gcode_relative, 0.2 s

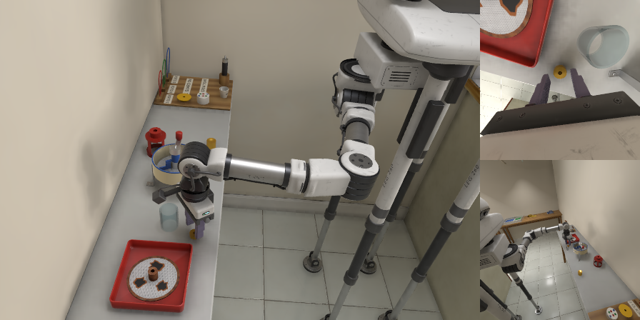R 705 321 38, 0 -1 -100, 49 -87 1, 40. Camera 684 981 801, -9 -77 -63, -100 6 7

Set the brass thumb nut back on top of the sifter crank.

G91 G1 X-0.3 Y0.4 Z-12.8
